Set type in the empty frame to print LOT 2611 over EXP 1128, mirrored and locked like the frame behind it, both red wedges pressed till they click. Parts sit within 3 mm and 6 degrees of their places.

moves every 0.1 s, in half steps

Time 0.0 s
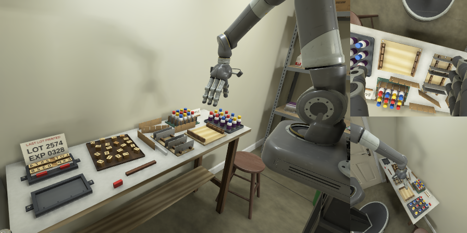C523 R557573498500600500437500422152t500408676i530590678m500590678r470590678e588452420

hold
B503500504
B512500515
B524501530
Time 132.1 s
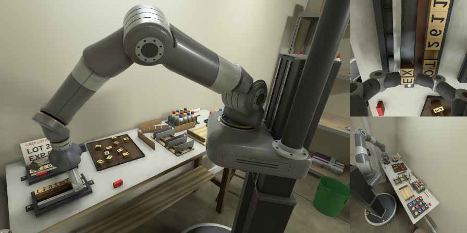C523 R409632395504599512440493579025t500475658i530624657m500523660r470622660e480501367

R496474562498552501500r500504496
R494476580499568503500
R494482589497576504500
R493490592498580505500
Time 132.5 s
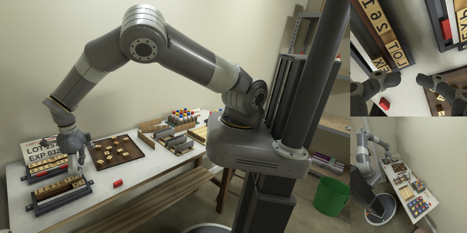C523 R408627411507599507484494599025t500475658i530624657m500523660r470622660e477501373

R493496592500580504500e475526527
R494498589502578504500e475532526
R492500590502578504500e474532530
R493500592502578504500
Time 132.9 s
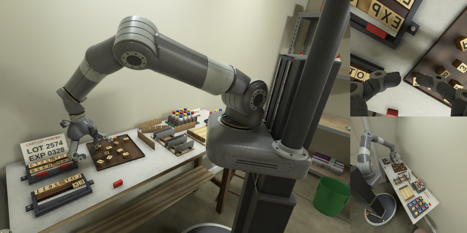C523 R407626431507600503544494590025t500475658i530624657m500523660r470622660e472507380

R495502591502578504500
R494506589504578503500
R494510585504574503500
R496516580504568503500
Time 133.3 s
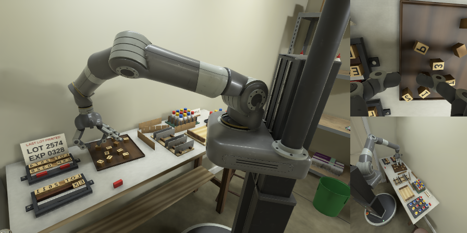C523 R406627451507600501587494549025t500475658i530624657m500523660r470622660e466515389

R497514563504554503500
R497510544504538503500
R498506523503520501500
hold
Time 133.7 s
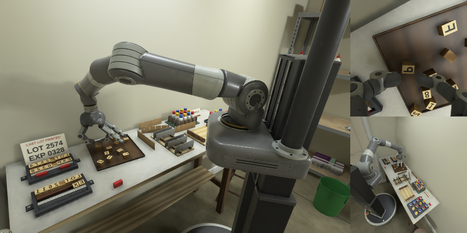C523 R405630461506600501598494520025t500475658i530624657m500523660r470622660e463521395

R501500502500500500500
hold
hold
R499506498
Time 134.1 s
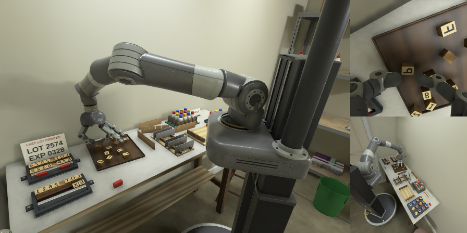C523 R405630462506600501598494520025t500475658i530624657m500523660r470622660e463521395

R500514500
R500520500
R500520500
R500516500
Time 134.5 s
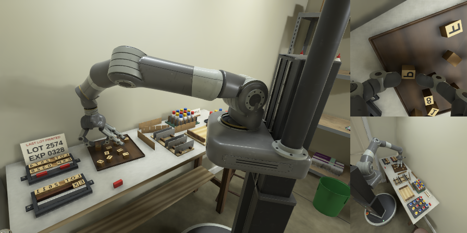C523 R405634461506600501598494520025t500475658i530624657m500523660r470622660e463524395

R500508500
hold
R500500500
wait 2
Rt500505500m500495500r500503497
hold
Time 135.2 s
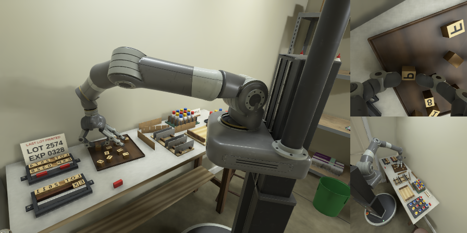C523 R405635461506600501598494520023t500476658i530624657m500522660r470622660e462524395

Rm500495500
Rt500500499i500499501m500498499r500503497
Ri500497502r500501499
Rt500501499i500497503m500498498r500501499
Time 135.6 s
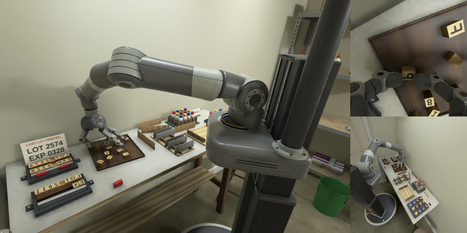C523 R405635461506600501598494520018t500478658i530623658m500519660r470620661e462524395

Ri500496503m500498499r500501499
Ri500495504r500501499
R500496500i500497503
R500488500i500498502
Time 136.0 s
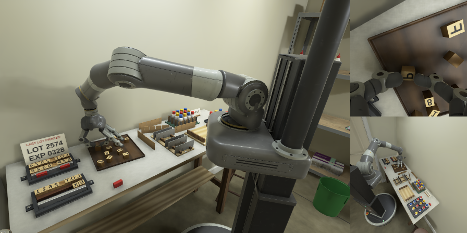C523 R405635461506600501598494520018t500478658i530618662m500519660r470618663e462524395

R502476495500496500500i500498501
R501466484500486500500i500501499
R501462460500468500500i500500499e516464468
R501466433500446500500i500499500e523458451
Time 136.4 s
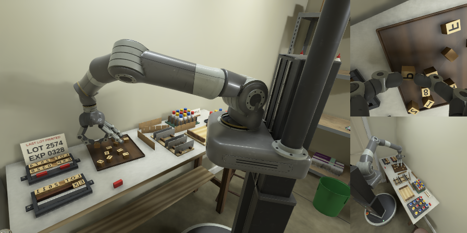C523 R405628457506600501595494532018t500478658i530618663m500519660r470617663e465518392

R501474411500428500500
R501482400500418500500
R502490397502414499500
R504496396501414497500
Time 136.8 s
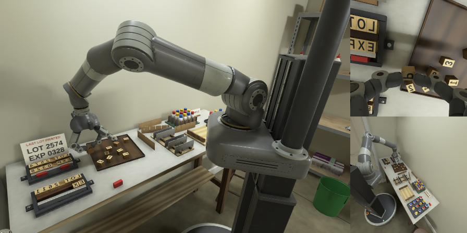C523 R405624436503600505560494580018t500478658i530616664m500519660r470617663e472507380

R503498394499414498500
R502500397499414498500
R502502397500414500500
R500504398500416500500e526476472
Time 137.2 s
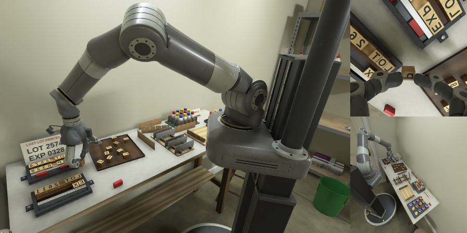C523 R405624416501600506505494600018t500478658i530616664m500519660r470617663e479499373

R502508402500420500500
R503516410499426498500
R501516428499440498500
R501512451498458501500
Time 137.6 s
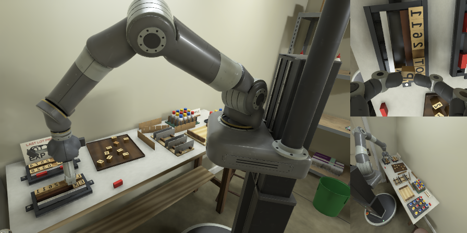C523 R405626395498600506448494585018t500478658i530616664m500519660r470617663e482496369

R500506473498476501500
R502502490
hold
hold
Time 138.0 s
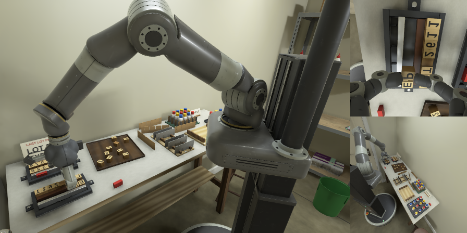C523 R405628390497600505436494576018t500478658i530616664m500519660r470617663e482496369

R500498500500500500500
R499504503502500499500
R497514504506500495500
R498518501509500491500
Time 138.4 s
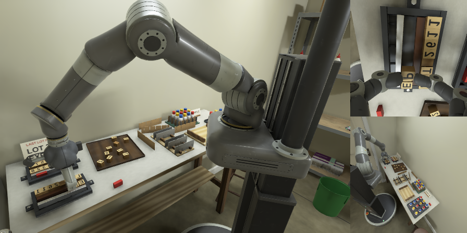C523 R405629390499600508435493576018t500478658i530616664m500519660r470617663e481498368

R499516494510500489500
R501516493507500492500
R501518497503500496500
R501516502
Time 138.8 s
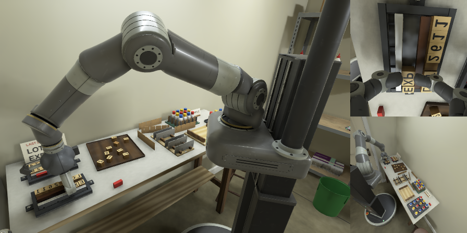C523 R405633390504599512435494576018t500478658i530616664m500519660r470617663e480504365

R503512507
hold
R504500503
hold
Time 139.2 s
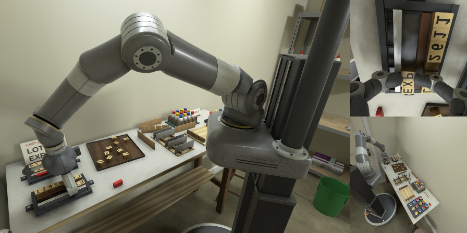C523 R406634391504599512435494576018t500478658i530616664m500519660r470617663e479505366

R500500500
hold
Rt500501500m500499500r500501499
Rt500500501m500499500r500501500
Rt500498500m500502500
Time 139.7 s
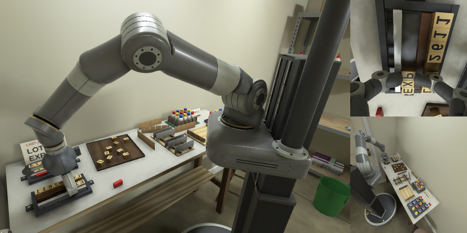C523 R406634391504599512435494576018t500478658i530616664m500519660r470616664e479505366

Rt500497500m500503500r500501499
Ri500502498m500504500r500503498
Ri500506496r500505496
Rr500505495
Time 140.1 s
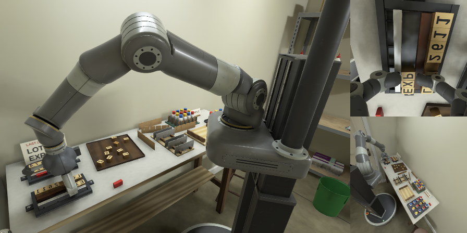C523 R406634391504599512435494576024t500475658i530618662m500522660r470620661e479505366

Ri500505496r500504496
Ri500503497r500503497
R500496500r500503498
R501492502500498500500
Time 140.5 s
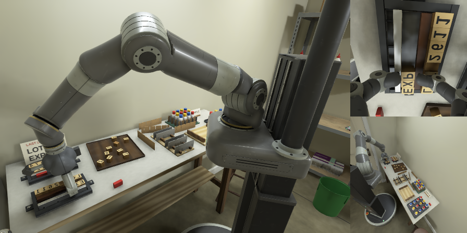C523 R406634390504599512435494576025t500475658i530623657m500523660r470624657e479505366

R503488505500494500500
R504484513498482501500i500501500
R507478528495462504500
R512476543492442506500
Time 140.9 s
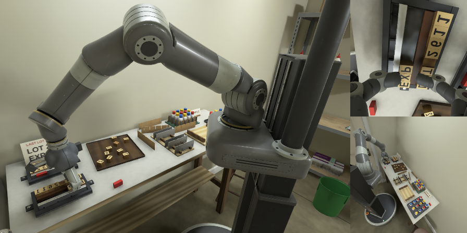C523 R406631392502599511427494568025t500475658i530625656m500523660r470625657e480499369

R515478555489428505500
R515484559487420504500
R513488560486416502500
R514492562487416500500e493470614
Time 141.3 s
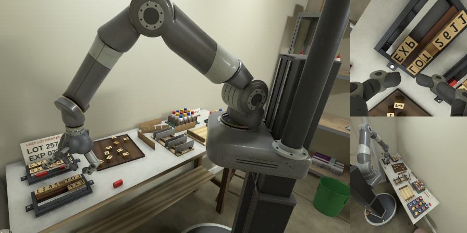C523 R410627406494600500401494511025t500475658i530625657m500523660r470625657e480486391

R514496562486416498500e491486611
R515500559487416495500
R512500561487416495500
R511500561488416493500
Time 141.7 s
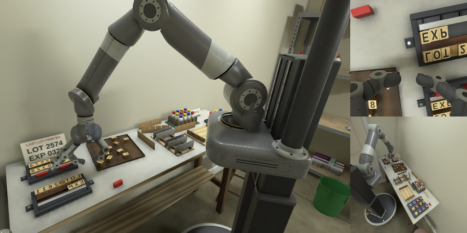C523 R413626418500599488414494449025t500475658i530625657m500523660r470625657e479485414

R512500558490418489500
R512502557492418488500
R512502557494416487500
R512504558496416487500
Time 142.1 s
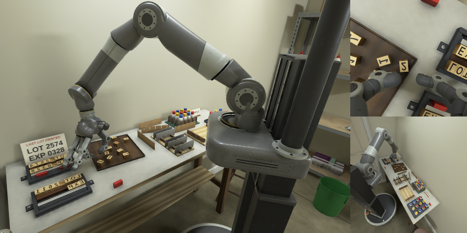C523 R416626431517598487462494408025t500475658i530625657m500523660r470625657e476491428

R512508557498418486500
R512512552500418487500e480536501
R511514550503422488500
R510512540504436489500
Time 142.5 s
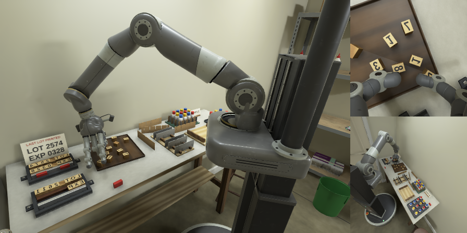C523 R419628444531595501522494403025t500475658i530625657m500523660r470625657e472498430

R508510527505454491500
R503504516505474496500
R501502506502490499500
R500500500
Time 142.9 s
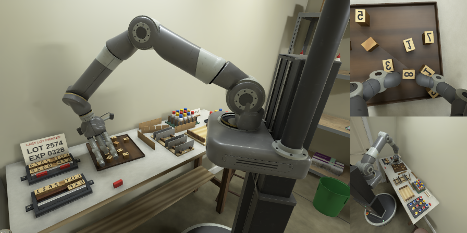C523 R420630448533594510543494410025t500475658i530625657m500523660r470625657e471500429

hold
hold
hold
R500506500
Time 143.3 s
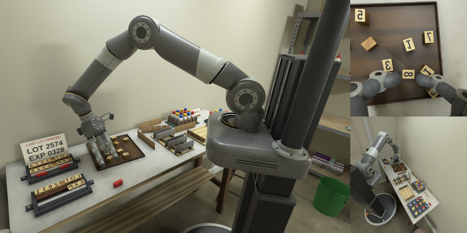C523 R420630448533594510544494410025t500475658i530625657m500523660r470625657e471500429

R500514500
R501520497
R501520497
R499516498
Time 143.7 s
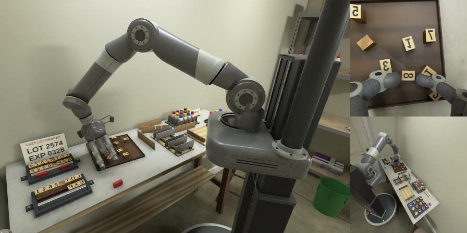C523 R420634448533594510544494410025t500475658i530625657m500523660r470625657e470502429

R500508500
R500504500
hold
hold
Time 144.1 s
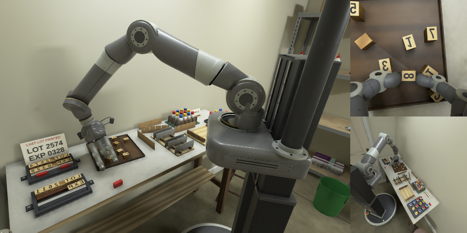C523 R420635447533594510544494410025t500475658i530625657m500523660r470625657e470503429

hold
Rt500505500m500495500
hold
Rt500505500m500495500
Rt500500499i500499501m500498499r500499501
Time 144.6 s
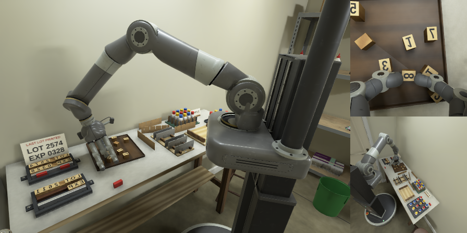C523 R420635447533594510544494410018t500478658i530625657m500520661r470625657e470503429

Ri500497502r500497502
Ri500497503r500497503
Rt500501499i500497503m500498499r500497503
Ri500495504r500495504
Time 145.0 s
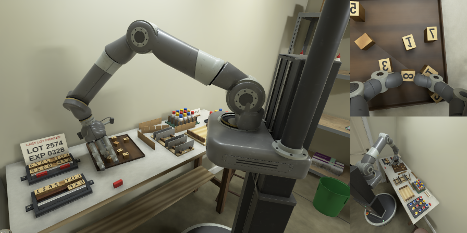C523 R420635447533594510544494410018t500478657i530622660m500519660r470622660e470503429

R500496500i500498502r500498502
R500488500
R501478497500504500500
R497468490500510500500
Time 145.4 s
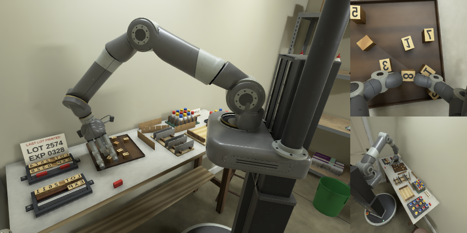C523 R420632447533594510543494410018t500478657i530619662m500519660r470619662e471502429

R488466479500526500500
R479470461500548500500
R475478448500566500500
R471482439500576500500
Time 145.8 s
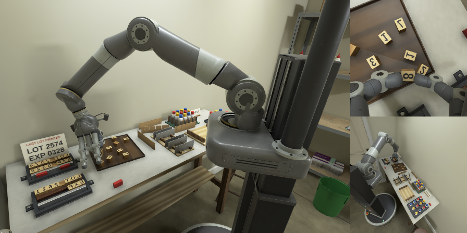C523 R415625437534594496503495400018t500478657i530619662m500519660r470619662e471501428

R471486434499580498500
R470490432498582501500
R471494434498582501500
R471496434498582501500
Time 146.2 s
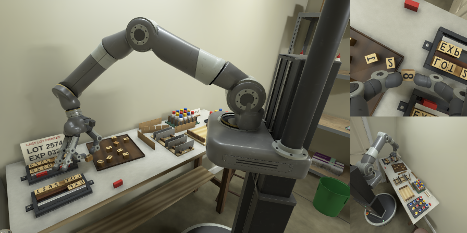C523 R408623422526594477443495418018t500478657i530619662m500519660r470619662e470501426

R470500432498582501500e506480475
R472500432499582503500
R472500432501582502500
R472498432501582502500
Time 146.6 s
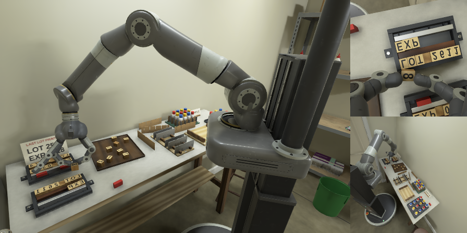C523 R402623409510594467409495460018t500478657i530619662m500519660r470619662e471496419

R472500432499582503500
R473500429499582503500
R473502429501582502500
R473508429501582502500
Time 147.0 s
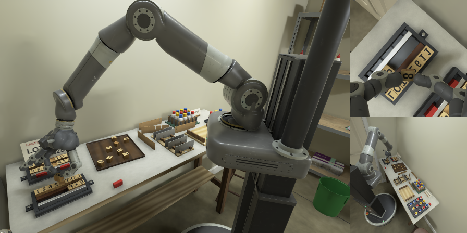C523 R395624393489594468402495521018t500478657i530619662m500519660r470619662e474491407

R473512429501580502500
R475516434501576502500e516506399
R478514444501564502500
R485510460501544502500
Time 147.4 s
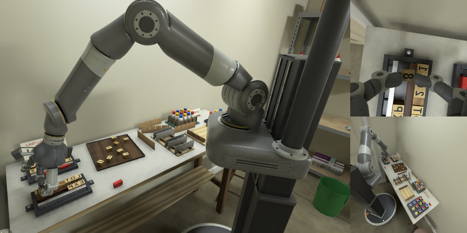C523 R388627378472594480432496573018t500478657i530619662m500519660r470619662e477492387

R492506479502524504500
R497504495501510502500
R499500498501502502500
hold
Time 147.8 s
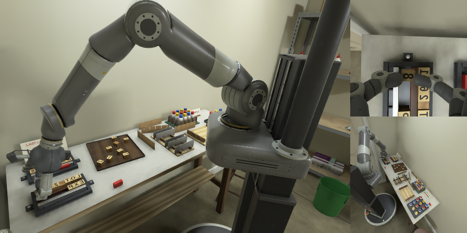C523 R387628377470594483438494578018t500478657i530619662m500519660r470619662e478493382

hold
R504502498500498500500
R506504495
R505510496495498504500
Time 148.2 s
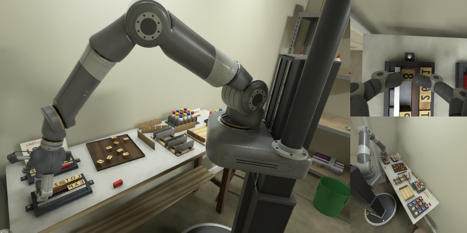C523 R388628376469594482437494577018t500478657i530619662m500519660r470619662e478493382

R504516498493500508500
R504518505491500509500
R505516502491500509500
R503516501495500507500
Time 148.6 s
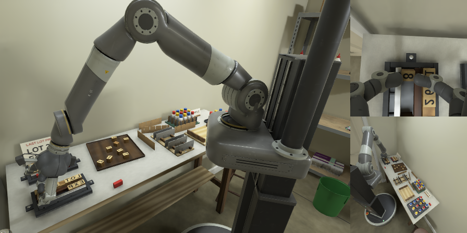C523 R389632376463590477437495578018t500478657i530619662m500519660r470619662e476492393

R500516500
R496514497
R495508494
R496502495
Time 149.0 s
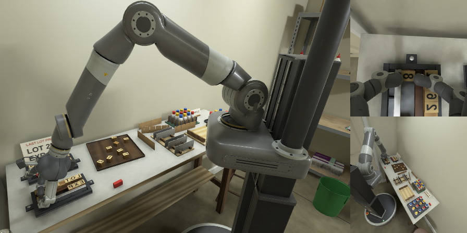C523 R388634375463590476437495578018t500478657i530619662m500519660r470619662e474494395

hold
hold
R501500502
Rt500501500
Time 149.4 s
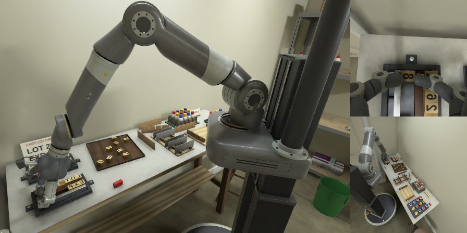C523 R388634375463590476437495578018t500478657i530619662m500519660r470619662e474494395

Rm500499500
Rt500499500m500501500r500501500
Rt500497500m500502500
Rm500503500
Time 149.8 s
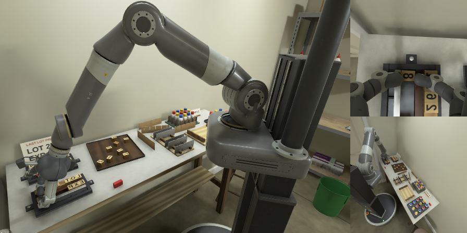C523 R388634375463590476437495578020t500476657i530619662m500520660r470619662e474494395

Rr500500501
Rt500498500r500500501
hold
hold
R500496500r500501499
